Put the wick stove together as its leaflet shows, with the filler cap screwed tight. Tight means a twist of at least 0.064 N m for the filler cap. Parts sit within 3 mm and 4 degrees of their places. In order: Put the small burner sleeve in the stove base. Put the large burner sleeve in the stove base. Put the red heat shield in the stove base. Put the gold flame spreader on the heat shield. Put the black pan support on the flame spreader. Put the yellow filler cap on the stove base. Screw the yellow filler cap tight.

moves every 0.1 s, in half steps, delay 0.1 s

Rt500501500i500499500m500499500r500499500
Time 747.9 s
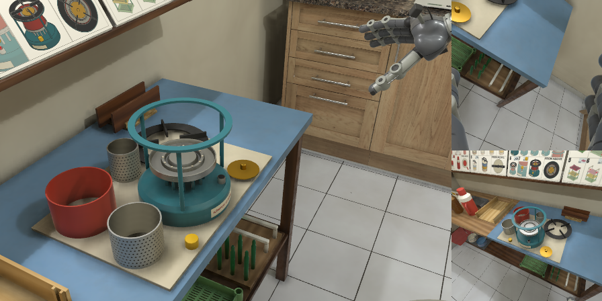C533 R590608515424557533511462592152t500408676i530590678m500590678r470590678e636471493

R494502501494498499500t500509500i500491500m500491500r500491500
R484504501486496497500t500512500i500488500m500488500r500488500
R470506501476492494500t500511499i500489499m500489499r500489499
R460510500465492491500t500508499i500490499m500490499r500490499
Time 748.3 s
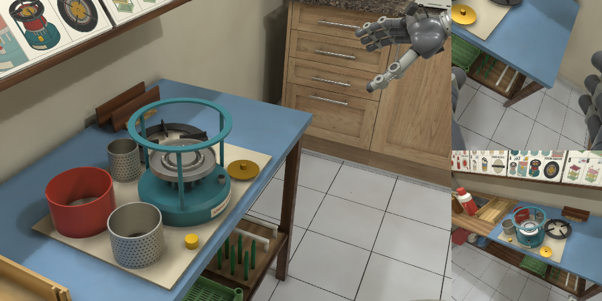C533 R586610515425561524507472596136t500419676i530578678m500578678r470578678e634469491

R456508498461494485500t500507500i500489500m500489500r500489500
R458506494466498481500t500507500i500495500m500495500r500495500
R459506492468504477500t500507500i500495500m500495500r500495500
R459506492470510475500t500504500i500499500m500499500r500499500
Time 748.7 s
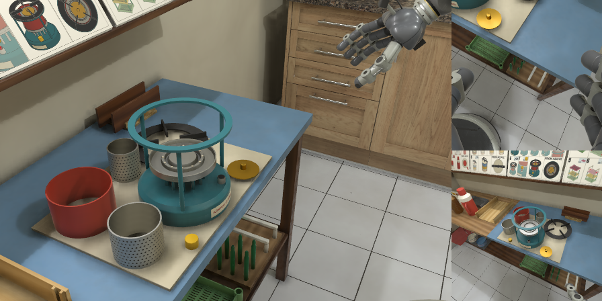C533 R577612513433574503504499600120t500427676i530570678m500570678r470570678e625465484

R459506490474514472500t500505502i500494501m500494501r500494501
R459506488481520470500t500502499i500498500m500498500r500498500
R457504486487524471500t500503499e437488444
R457506486496522472500t500509500i500496500m500496500r500496500e443488445
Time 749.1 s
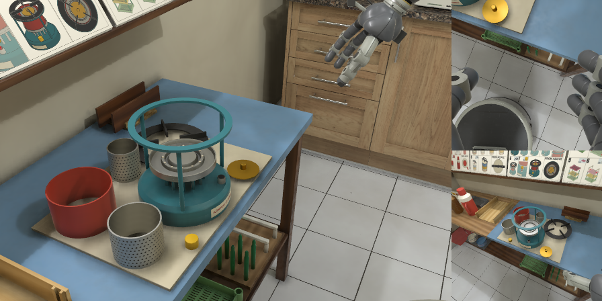C533 R568614511451587498520513597112t500430676i530566678m500566678r470566678e613463475

R455506486507516470500t500501500i500501500m500501500r500501500e456490450
R455508484513512471500t500499500i500501500m500501500r500501500e456492448
R455510484522500474500e447500445
R455512484530486477500
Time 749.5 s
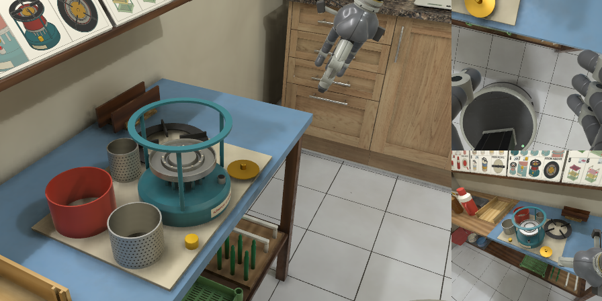C533 R558616509470595510528499596111t500432676i530566678m500566678r470566678e602462464

R459514486534476479500
R465514487532470481500
R471512489530468481500
R471512489530466483500
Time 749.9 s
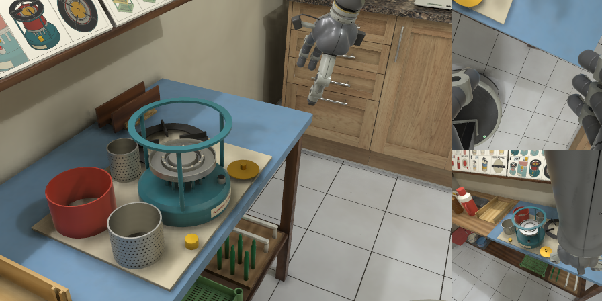C533 R550618507480594527505473596112t500431676i530566678m500566678r470566678e590465452

R465514487529466485500
R465516487529466487500
R455520484520480500500
R443524483508498519500
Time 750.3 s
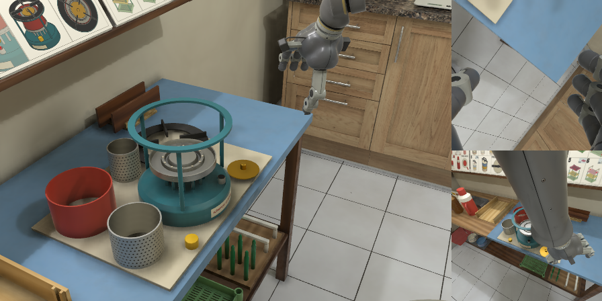C533 R541622504480589541481455587112t500431676i530566678m500566678r470566678e584469451

R445520487491510531500
R455516490477516534500
R464514493469516531500
R472512494465514527500
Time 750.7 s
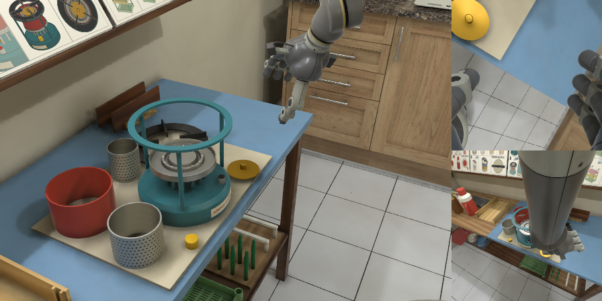C533 R530626501464587533500464593112t500431676i530566678m500566678r470566678e592475472

R480508496470508519500
R488504499479504514500
R494502497487502509500
hold
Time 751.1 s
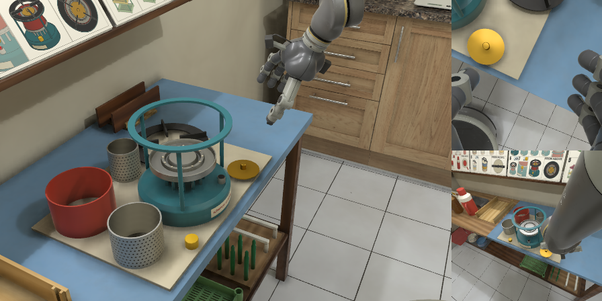C533 R526627500456587522508480598112t500431676i530566678m500566678r470566678e602479485

hold
hold
R502500502
R506500503 B501500501
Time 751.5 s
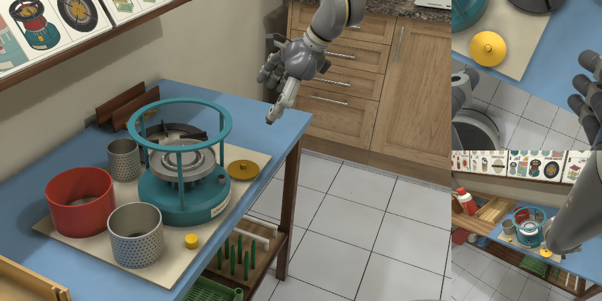C533 R527627501455587521508480598112t500431676i530566678m500566678r470566678e603479486

R508500503 B502500502
R508500501 B503500504
R510500503 B505500505
R516500505500502500500 B506500506
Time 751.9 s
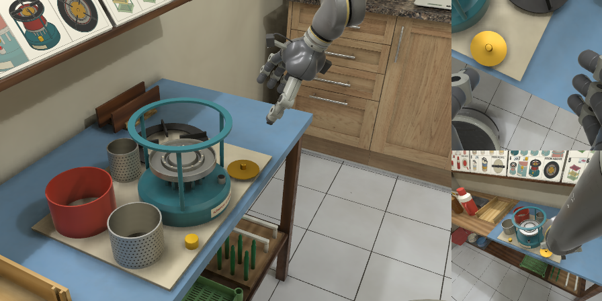C533 R526627500455587521507480598112t500431676i530566678m500566678r470566678e602479486

R519500508 B507500507
R521500508500502500500 B508500508
R525500510500502500500 B509500509
R527500512500504500500 B510500510
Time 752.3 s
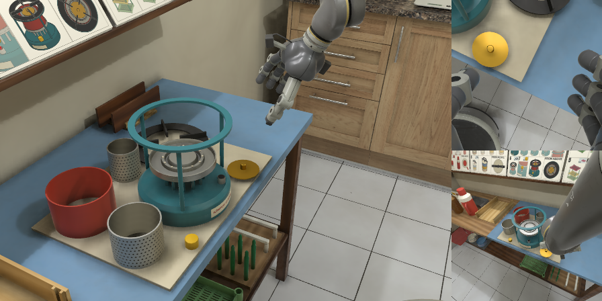C533 R526627499455587520506480598112t500431676i530566678m500566678r470566678e601479487

R531500515 B511500511
R535500517500504500500 B511500512
R536500519500504500500 B512500513
R538500519500504500500 B513500513
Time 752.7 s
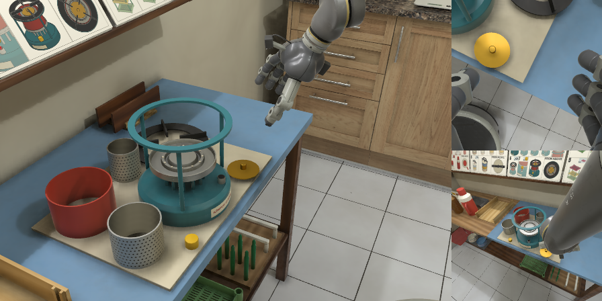C533 R526627498455587520505480598112t500431676i530566678m500566678r470566678e600478489

R540500522500506500500 B514500514
R542500524500506500500 B515500515
R544500524498504500500 B516500515
R546500524498506500500 B516500516
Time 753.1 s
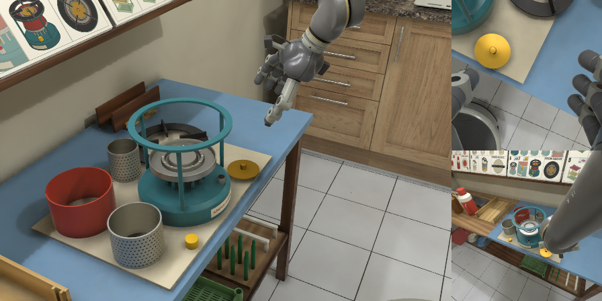C533 R525627498454587519505481598112t500431676i530566678m500566678r470566678e598477491

R548500526500506500500 B516500516
R550500525500506500500 B516500516
R550500527500506500500 B516500517
R548500528500506500500 B516500517
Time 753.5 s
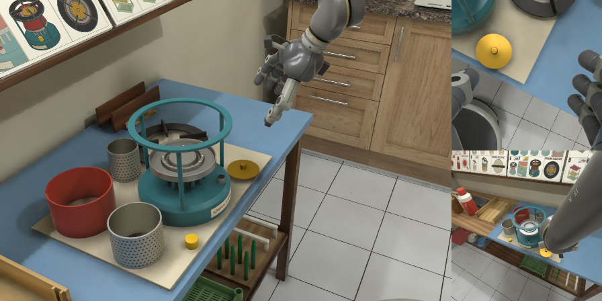C533 R525627498454587519505481598112t500431676i530566678m500566678r470566678e596477492

R550500528500506500500 B517500516
R550500528500506498500e545500516 B517500516
R550502528500506498500e545500514 B516500517
R548502526500508500500 B516500517
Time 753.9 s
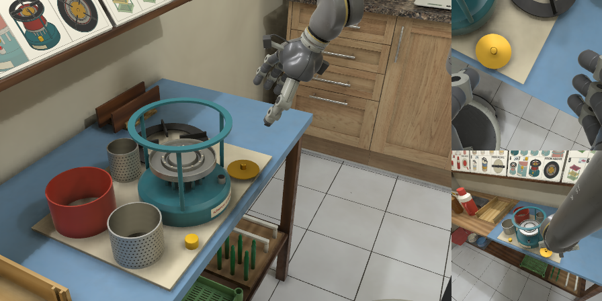C533 R525627498455587519504481598112t500431676i530566678m500566678r470566678e595477492

R548500526500508500500 B516500516
R548500528500506500500 B515500515
R546500528500506500500 B514500515
R546500526500506500500 B514500514
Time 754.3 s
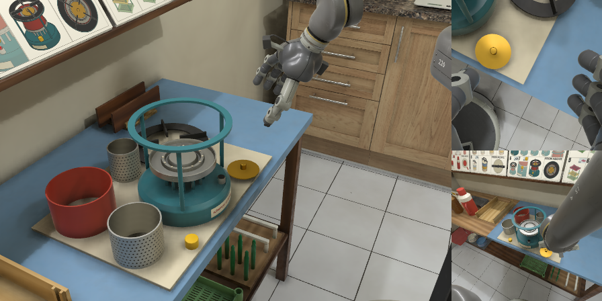C533 R525627498455587520505480598112t500431676i530566678m500566678r470566678e595476492

R542500524500506500500 B513500513
R538500523500506500500 B513500512
R538500521500506500500 B512500512
R534500521500506500500 B511500511
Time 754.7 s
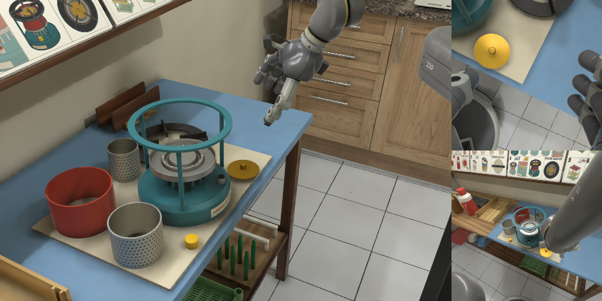C533 R525627499455587520505481598112t500431676i530566678m500566678r470566678e595476491

R530500519500504500500 B510500510
R530500519500504500500 B509500509
R527500516500504500500 B507500508
R523500514500504500500 B506500506
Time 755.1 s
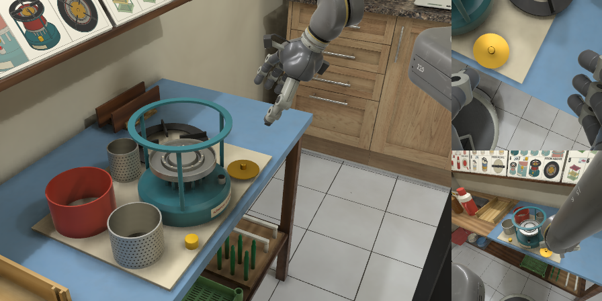C533 R525627499455587520506481598112t500431676i530566678m500566678r470566678e595476491

R521500512 B506500505
R517500512500502500500 B505500504
R511500507 B503500503
R508500505500502500500 B502500502
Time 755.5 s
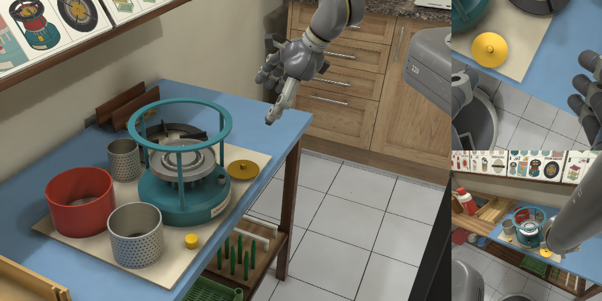C533 R526627500455587520506481598112t500431676i530566678m500566678r470566678e596476490

R508500505
R504500504500502500500
hold
hold
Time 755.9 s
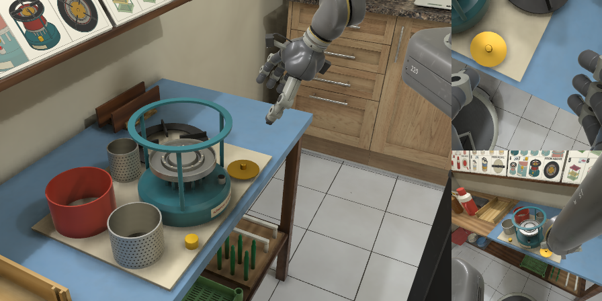C533 R526627501455587521507481598112t500431676i530566678m500566678r470566678e596476490

R502500500
hold
hold
R498500500
hold
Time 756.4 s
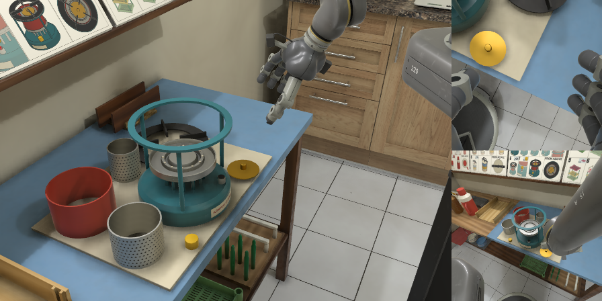C533 R527627501455587521507481598112t500431676i530566678m500566678r470566678e596476490

hold
R482504504498500498500
R461508513498500496500
R443522531497502492500
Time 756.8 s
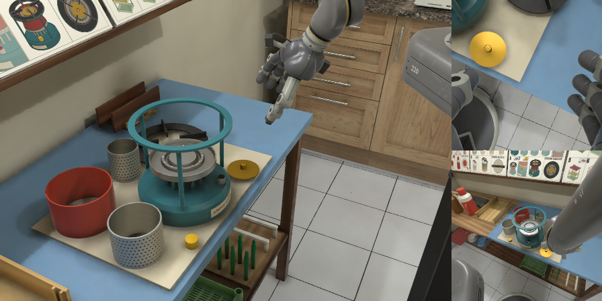C533 R524628502456587520507481598112t500431676i530566678m500566678r470566678e591477490

R432536546493502487500
R425540554493502485500
R421540555493502483500
R417536551493502483500
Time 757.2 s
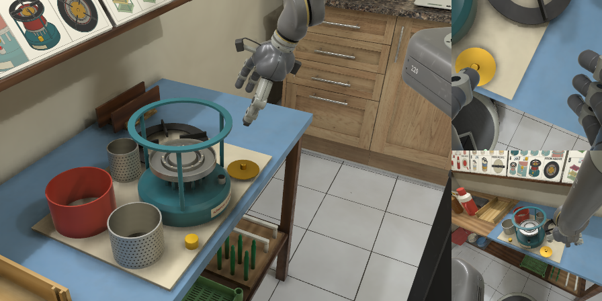C533 R509636512464592516507486599112t500431676i530566678m500566678r470566678e567483488

R412532542493502485500
R409526532493504485500
R406520524493504485500
R398512513491504485500
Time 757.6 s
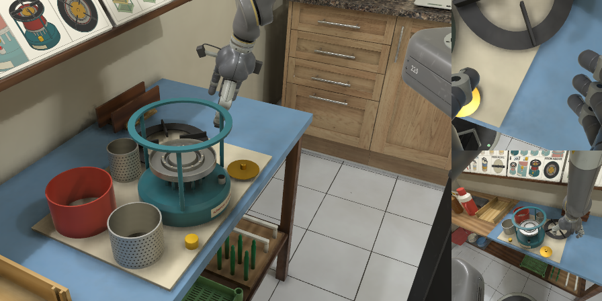C533 R489643521475596509508493599112t500431676i530566678m500566678r470566678e541494478

R397508503489506483500
R399502487491506483500
R400498469491506487500
R410494452495504490500
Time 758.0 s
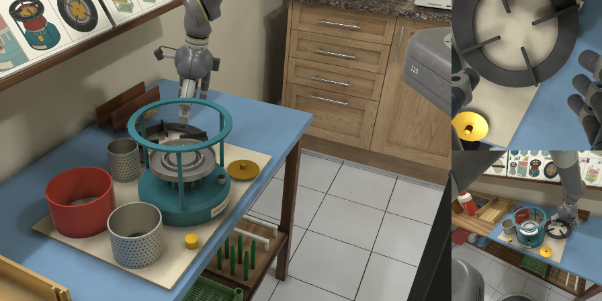C533 R466645520487599501511500599112t500431676i530566678m500566678r470566678e523509467

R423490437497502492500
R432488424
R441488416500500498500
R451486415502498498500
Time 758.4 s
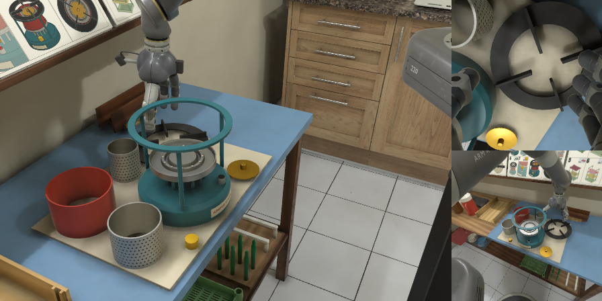C533 R449643505492600498513502599112t500431676i530566678m500566678r470566678e514514455

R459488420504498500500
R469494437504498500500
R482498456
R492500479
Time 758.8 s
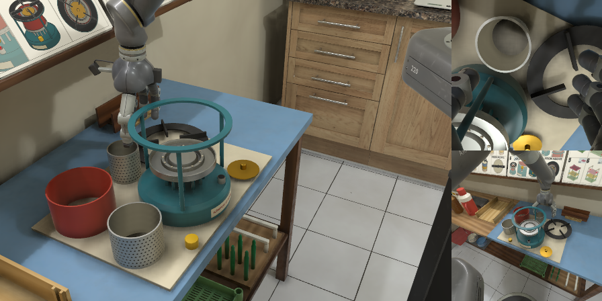C533 R441641490493600501512500599112t500431676i530566678m500566678r470566678e511512445

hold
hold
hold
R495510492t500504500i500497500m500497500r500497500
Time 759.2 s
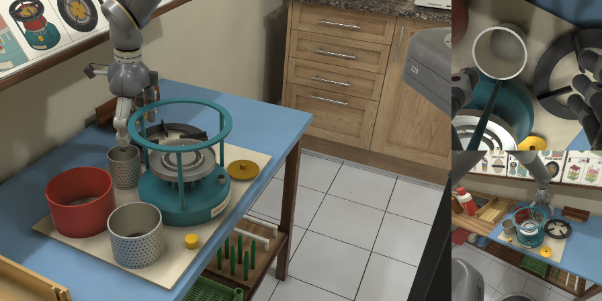C533 R440641488493600501512500599112t500431676i530566678m500566678r470566678e511512444

R491522483t500511500i500489500m500489500r500489500
R493538485t500503500i500499500m500499500r500499500
R497546492i500498500m500498500r500498500
R498544498t500505500i500495500m500495500r500495500
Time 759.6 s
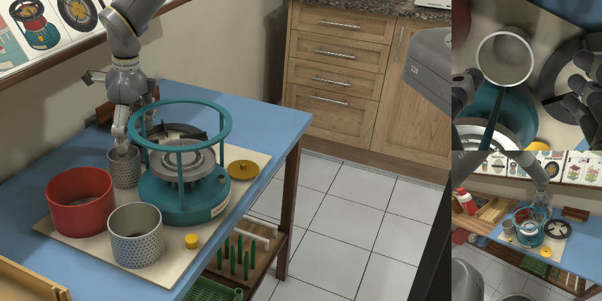C533 R439647486493600501512500599101t500437676i530561678m500561678r470561678e509518444

R498534500i500496500m500496500r500496500
R502538500t500503500i500495500m500495500r500495500
R502544502t500504500i500497500m500497500r500497500
R502542502
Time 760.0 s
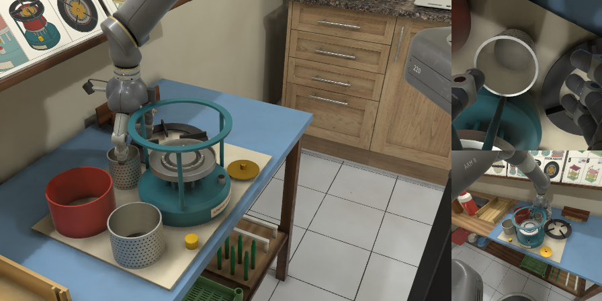C533 R438650485492600497511504599096t500438675i530557678m500557678r470557678e509522447

hold
Rt500504502i500499500m500499500r500499500
Rt500509502i500496500m500496500r500496500
Rt500514502i500494500m500494500r500494500
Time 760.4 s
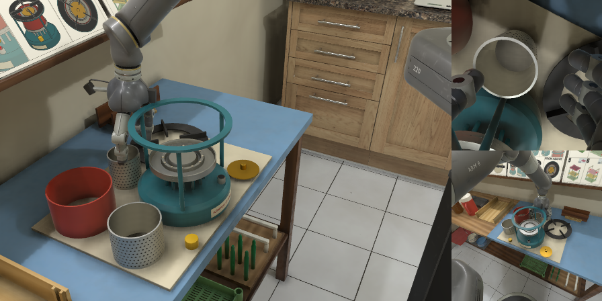C533 R438651485491599495510506599094t500438674i530555678m500555678r470555678e510522448

R506530503519502494500t500515502i500494500m500494500r500494500
R508528505523504492500t500504502i500503500m500503500r500503500
R505542507523504494500
R505558508t500504502
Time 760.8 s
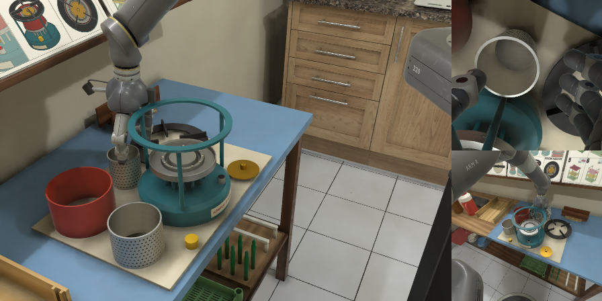C533 R438650485493600499511502599088t500440674i530552678m500552678r470552678e509521445

R505568507t500505503i500502500m500502500r500502500
R506576505t500507504
R508576505t500509504
Rt500510504
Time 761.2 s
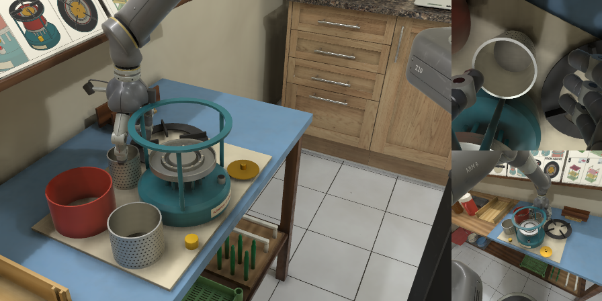C533 R438651486491600496510505599095t500437674i530555678m500555678r470555678e510523448

Rt500512505
Rt500514505
R508572501527506490500t500515505
R510568503533506487500t500516504
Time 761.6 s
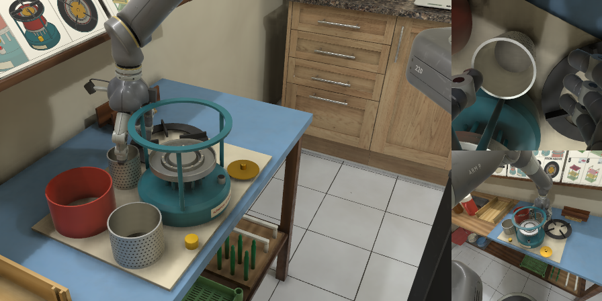C533 R438651486490599494510507599095t500437675i530555678m500555678r470555678e510523449

R510566505537508485500t500517504
R510578503535508487500t500517503
R512590503t500517503
R502552500t500506500
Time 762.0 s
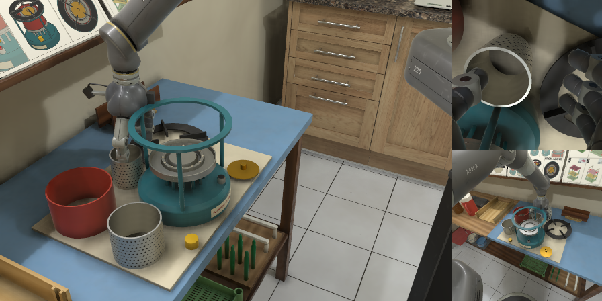C533 R439660487497600504513497599082t500449678i530555678m500555678r470555678e507531442

R502518498t500499499
Rt500497498
Rt500494498
Rt500492498
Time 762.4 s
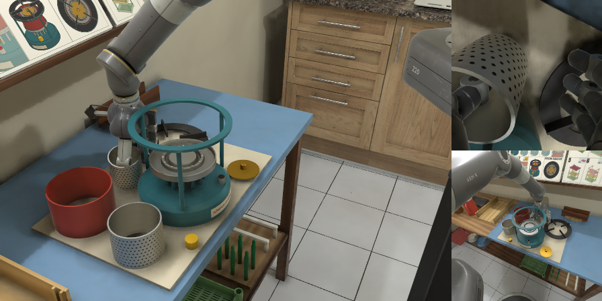C533 R439664487497599511513490599080t500451678i530555678m500555678r470555678e506533439

R502500500t500492499
R502502500502500500500
hold
hold
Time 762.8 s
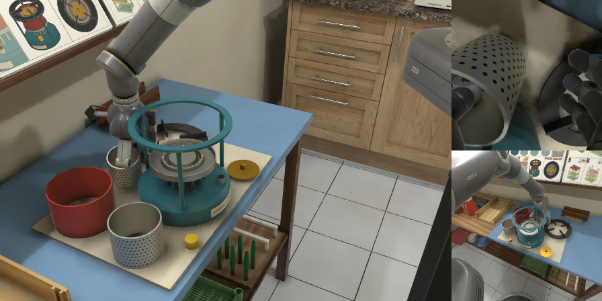C533 R439665487497599512513488598088t500444676i530555678m500555678r470555678e506533438

R500500500
R500496500
R498486504496500502500
R495478506492498503500
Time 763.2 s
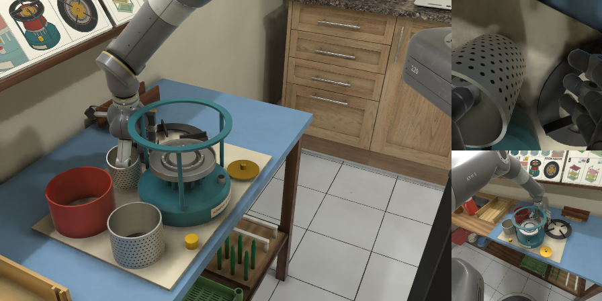C533 R439664487497599512513489598089t500443676i530555678m500555678r470555678e506532439

R497476506492498503500
R498482504492498503500
R498492502
hold
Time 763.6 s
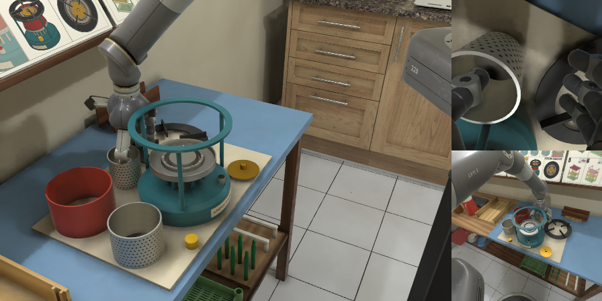C533 R438659488494600506512495599089t500443676i530555678m500555678r470555678e507529443

hold
hold
Rt500499499
R502502500
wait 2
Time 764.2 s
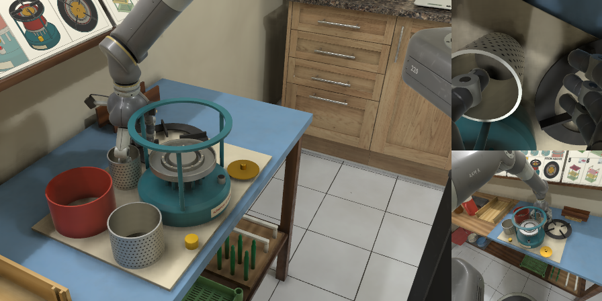C533 R438659488495600505512495599089t500443676i530555678m500555678r470555678e507529443

R496486504500502498500t500497500i500503500m500503500r500503500
R491472507498504496500t500487500i500511500m500511500r500511500
R487462507496504496500t500488500i500511500m500511500r500511500
R490458503496504496500
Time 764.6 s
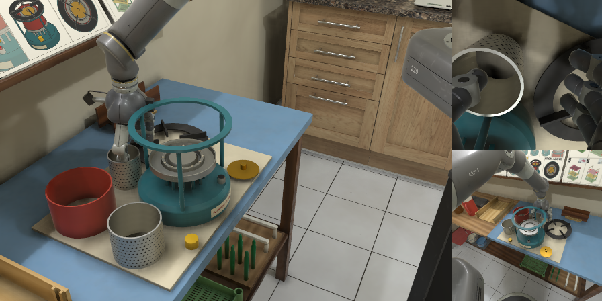C533 R437655489496600505514496599101t500437676i530561679m500561679r470561679e508528443

R492452497496506498500t500497500
R495450488494506495500t500499500
R495460469t500499500
R496476455498502498500
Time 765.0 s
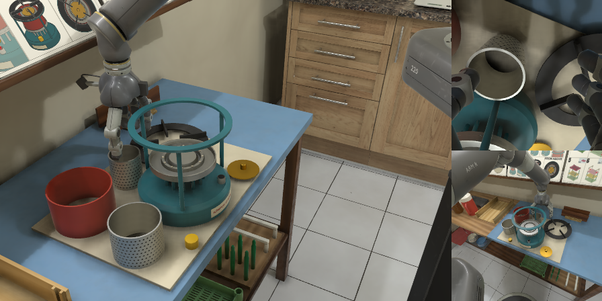C533 R436645487499600501518499598111t500432676i530566678m500566678r470566678e508522442

R498486456498502498500e499476484
R499490468e499486492
R499494486e497496494
R500500496
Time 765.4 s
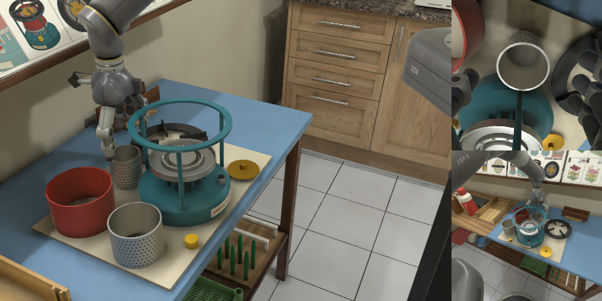C533 R435642479500600501519499598111t500431676i530566678m500566678r470566678e507518438

hold
hold
R502518500t500505500i500497500m500497500r500497500
R504536500498500500500t500512500i500489500m500489500r500489500
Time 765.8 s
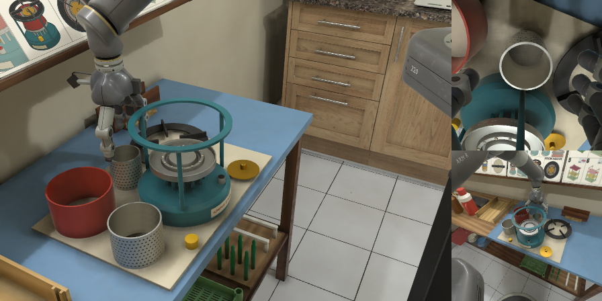C533 R435642479500600501519500598111t500431676i530566678m500566678r470566678e507520439

R502546500t500504501i500499500m500499500r500499500
R500542500t500501500i500499500m500499500r500499500
R502536498t500499500i500496500m500496500r500496500
R500524500t500501500i500496500m500496500r500496500
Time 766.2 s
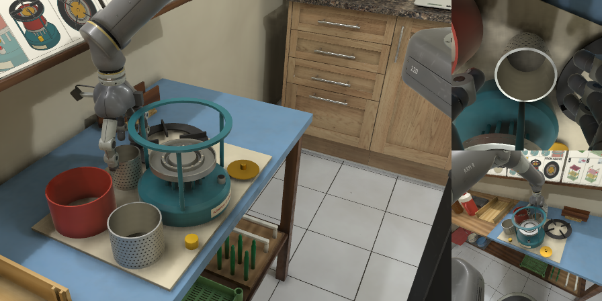C533 R435652479501600500519500598102t500437676i530562678m500562678r470562678e507527440

R500512500t500503500i500496500m500496500r500496500
Rt500505500i500497500m500497500r500497500
hold
hold
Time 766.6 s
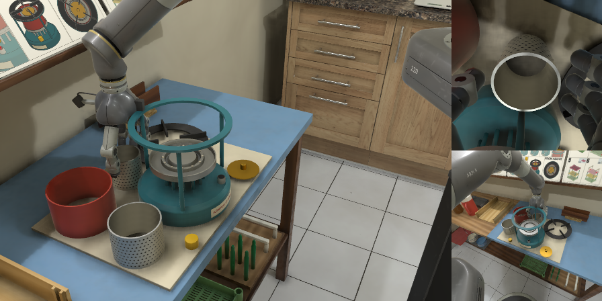C533 R435654479500600500519500598094t500440676i530557678m500557678r470557678e506529440

Rt500501500
Rt500505500i500497500m500497500r500497500
Rt500499500i500499500m500499500r500499500
Rt500505500i500497500m500497500r500497500
Rt500500499i500501500m500501500r500501500
Rt500500499
Rt500499500
hold
Rt500506501i500495500m500495500r500495500
